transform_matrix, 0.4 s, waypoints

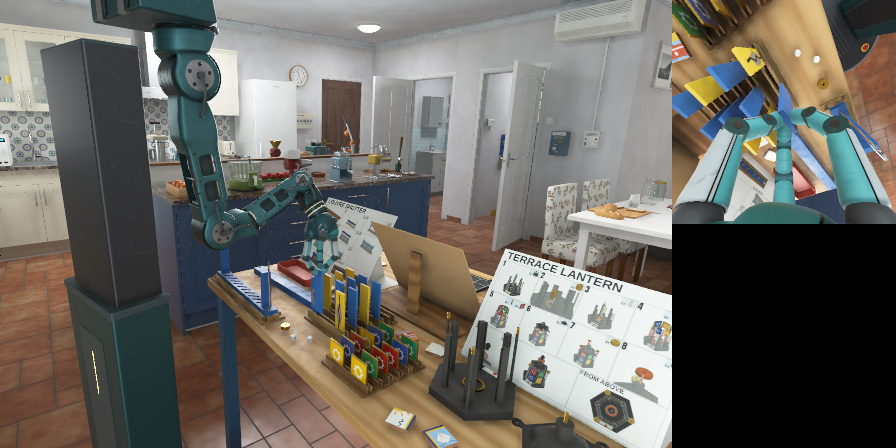R 376 -115 182, -3 -1 -100, -27 96 0, 4, tips 0 -8 151, 13 8 152, -6 3 152. Base. Camera -419 -825 589, 75 62 -25, 64 -77 2
matrix: -0.963 -0.267 -0.028 0.376 -0.266 0.964 -0.012 -0.115 0.030 -0.004 -1.000 0.182; gripper: 0.004; thumb: 0.000 -0.008 0.151; index: 0.013 0.008 0.152; middle: -0.006 0.003 0.152
base: 0.000 0.000 0.000

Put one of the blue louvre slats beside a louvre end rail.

matrix: -0.914 -0.404 -0.037 0.395 -0.403 0.915 -0.015 0.046 0.040 0.001 -0.999 0.182; gripper: 0.000; thumb: 0.000 -0.003 0.149; index: 0.002 0.001 0.147; middle: 0.003 -0.002 0.146
